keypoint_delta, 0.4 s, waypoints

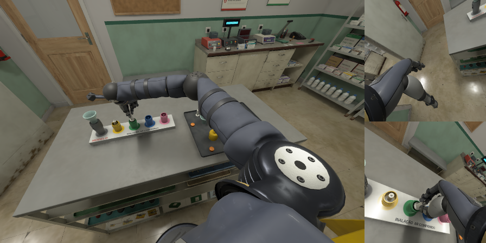R -283 456 523, -1 100 0, -9 -1 100, 7, tips 14 32 125, 24 53 126, 6 54 125, -10 41 61, -22 40 55. L -578 290 -183, 0 100 0, 65 0 -76, 96, tips 15 12 123, 21 -106 124, 4 -106 125, -13 -107 122, -28 -104 102. Base. Head -41 45. Camera 585, 0 70 71, 100 0 0

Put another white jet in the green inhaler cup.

R501524501499501507500501493t500505499i499497499m500498499r500500500l500500500 L500500500 B500500500
